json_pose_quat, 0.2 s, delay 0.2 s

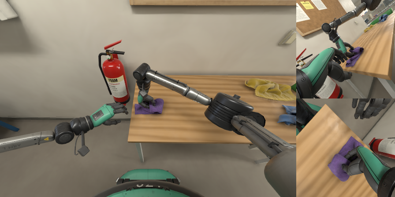R 475 -27 861, 4 -67 -74, -4 74 -67, 7, tips 16 41 123, 21 61 126, 4 63 125, -13 59 122, -27 60 109. L 382 130 885, 38 -47 -79, -51 61 -61, 44, tips 15 -18 124, 21 -77 125, 4 -76 125, -12 -77 121, -27 -78 109. Base. Head 0 43. Camera 126 0 1317, 66 0 -75, 0 -100 0
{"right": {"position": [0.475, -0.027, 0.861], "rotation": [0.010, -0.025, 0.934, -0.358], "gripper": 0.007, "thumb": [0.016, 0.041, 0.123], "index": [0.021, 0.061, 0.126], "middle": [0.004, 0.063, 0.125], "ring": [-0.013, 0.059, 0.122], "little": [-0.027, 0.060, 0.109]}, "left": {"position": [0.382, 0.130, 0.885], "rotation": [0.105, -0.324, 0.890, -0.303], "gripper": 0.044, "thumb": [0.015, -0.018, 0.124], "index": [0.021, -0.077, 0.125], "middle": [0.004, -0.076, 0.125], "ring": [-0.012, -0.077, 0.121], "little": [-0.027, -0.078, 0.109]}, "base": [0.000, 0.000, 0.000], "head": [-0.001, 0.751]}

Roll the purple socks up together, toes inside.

{"right": {"position": [0.475, -0.026, 0.861], "gripper": 0.009, "thumb": [0.015, 0.033, 0.124], "index": [0.021, 0.061, 0.125], "middle": [0.004, 0.062, 0.126], "ring": [-0.013, 0.063, 0.122], "little": [-0.027, 0.065, 0.109]}, "left": {"position": [0.388, 0.140, 0.892], "rotation": [0.102, -0.346, 0.889, -0.282], "thumb": [0.015, -0.017, 0.125]}}
